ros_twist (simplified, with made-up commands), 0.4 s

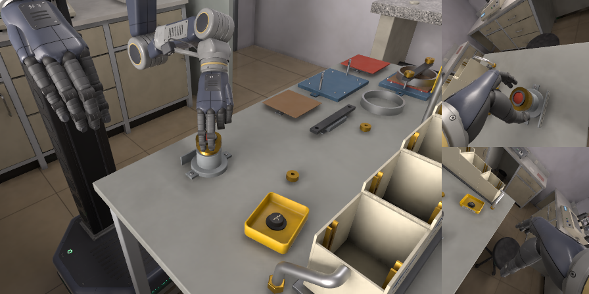R 468 -156 284, 0 0 -100, 100 0 0, 96, tips 15 -12 123, 21 106 124, 4 106 125, -13 107 122, -28 104 102. L 447 107 93, 0 0 -100, -70 71 0, 75, tips 20 -2 125, 24 -93 126, 5 -92 126, -10 -41 59, -22 -41 53. Base. Camera 911 -304 506, -58 56 -59, 70 71 -1

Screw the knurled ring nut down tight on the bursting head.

right_twist: {linear: {x: 0.000, y: 0.000, z: 0.000}, angular: {x: 0.00, y: 0.00, z: 0.00}}
right_gripper: {position: 0.096}
right_thumb: {thumb_x: 0.000, thumb_y: 0.000, thumb_z: 0.000}
right_index: {index_x: 0.000, index_y: 0.000, index_z: 0.000}
right_middle: {middle_x: 0.000, middle_y: 0.000, middle_z: 0.000}
right_ring: {ring_x: 0.000, ring_y: 0.000, ring_z: 0.000}
right_little: {little_x: 0.000, little_y: 0.000, little_z: 0.000}
left_twist: {linear: {x: -0.058, y: 0.017, z: 0.157}, angular: {x: 0.00, y: 0.00, z: 0.61}}
left_gripper: {position: 0.081}
left_thumb: {thumb_x: -0.004, thumb_y: -0.003, thumb_z: 0.000}
left_index: {index_x: 0.000, index_y: 0.006, index_z: 0.000}
left_middle: {middle_x: 0.001, middle_y: 0.005, middle_z: 0.000}
left_ring: {ring_x: 0.000, ring_y: 0.002, ring_z: 0.012}
left_little: {little_x: -0.002, little_y: 0.000, little_z: 0.002}
cmd_vel: {linear: {x: 0.000, y: 0.000}, angular: {z: 0.000}}
